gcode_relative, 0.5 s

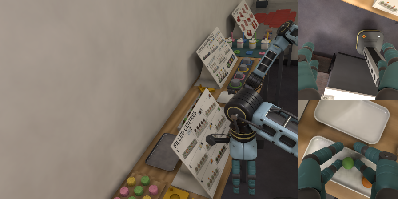R 408 -305 880, 50 7 -87, 14 -99 0, 16, tips 19 -15 131, 19 17 130, -19 18 131, -19 -18 131. L 394 380 1225, 0 0 -100, 0 -100 0, 112, tips 19 66 131, 19 -66 131, -19 -66 131, -19 66 131. Base. Camera 427 865 1823, 30 -77 -56, -95 -23 -19

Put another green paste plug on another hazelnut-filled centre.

T1 G91 G1 X2.5 Y-0.1 Z22.6 A0.0 B0.0 C0.0 S17.5
T1 M100 (thumb) 0.0 -2.9 0.2
T1 M100 (index) 0.0 2.8 1.5
T1 M100 (middle) 0.0 3.0 2.1
T1 M100 (ring) 0.0 -2.0 1.0
